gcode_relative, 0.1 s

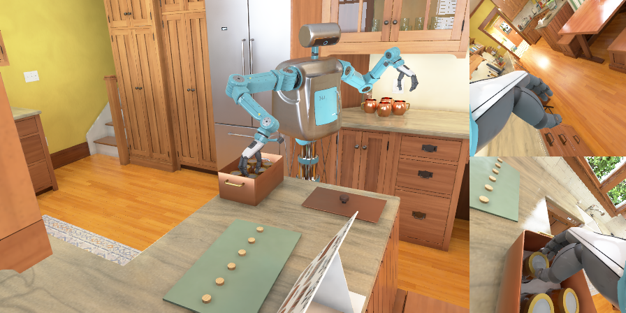R 234 -674 127, 0 0 -100, -23 -97 0, 34, tips 15 23 124, 24 71 125, 6 71 125. L 326 474 323, 0 0 -100, -99 -15 0, 44, tips 15 -18 124, 24 -76 125, 6 -76 126. Base. Camera 1279 -1594 735, -73 58 -36, 64 77 -5

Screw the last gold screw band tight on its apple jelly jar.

T1 G91 G1 X0.3 Y0.7 Z0.1 A0.1 B-0.1 C11.6 S33.3
T2 G91 G1 X0.0 Y0.0 Z0.0 A0.0 B0.0 C0.0 S43.8
